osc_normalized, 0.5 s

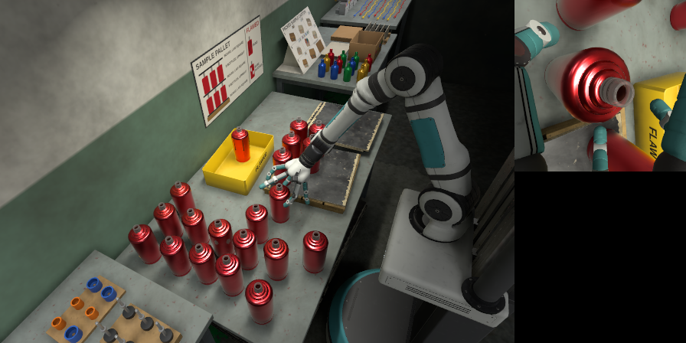R 571 -31 153, 47 40 -79, 65 -76 -1, 124, tips 0 -71 147, 113 -37 129, 41 56 147, -41 56 147, -111 -36 131. Base. Camera 208 711 1040, 39 -62 -69, -88 -47 -8

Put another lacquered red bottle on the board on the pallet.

[-0.005, 0.000, -0.150, 0.000, 0.000, 0.000, -0.14, 0.000, 0.070, 0.000, 0.000, 0.000, 0.000, -0.066, -0.088, 0.000, 0.062, -0.082, 0.000, 0.000, 0.000, 0.000, 0.000, 0.000, 0.000]
